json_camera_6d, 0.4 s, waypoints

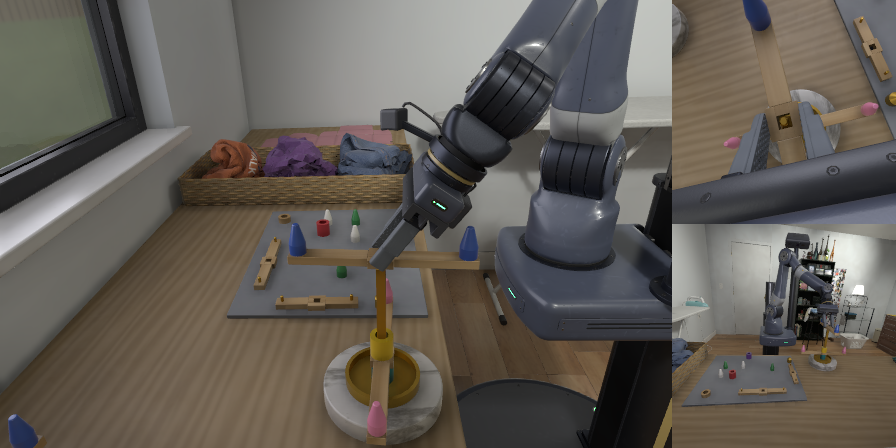R 57 33 564, -52 73 45, 14 -45 88, 31. Camera 524, -5 -90 -44
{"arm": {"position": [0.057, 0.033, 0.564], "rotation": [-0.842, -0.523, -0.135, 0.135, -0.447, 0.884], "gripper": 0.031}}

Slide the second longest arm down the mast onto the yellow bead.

{"arm": {"position": [0.061, 0.090, 0.591], "rotation": [-0.842, -0.523, -0.135, 0.135, -0.446, 0.885], "gripper": 0.020}}
